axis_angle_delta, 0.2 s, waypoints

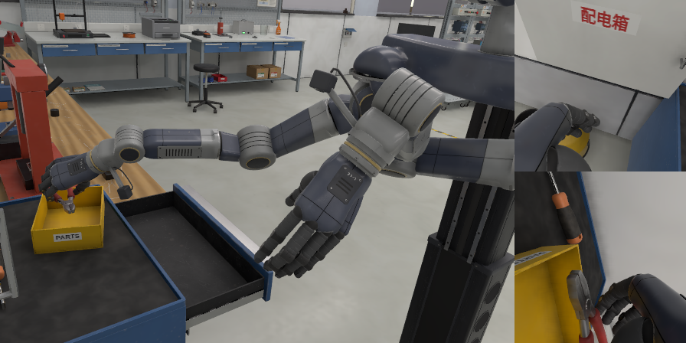R 660 -632 213, 7 -67 -74, 100 3 7, 41, tips 14 18 124, 22 76 125, 5 73 126, -12 66 122, -27 68 109. L 498 -4 417, 14 -60 -79, -79 -55 27, 96, tips 15 12 123, 21 -106 124, 4 -106 125, -13 -107 122, -28 -104 102. Camera 837 382 729, -55 -73 -41, -82 57 8

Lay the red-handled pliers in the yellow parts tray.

right position: 0.1 0.1 -0.8; gripper: 2.6; thumb: 0.4 3.5 -1.1; index: -0.1 -2.2 -0.6; middle: 0.0 -1.5 -0.5; ring: 0.0 0.0 0.0; little: 0.0 0.0 0.0
left position: 0.0 0.0 0.0; rotation: -0.73 -0.68 0.09 0.1
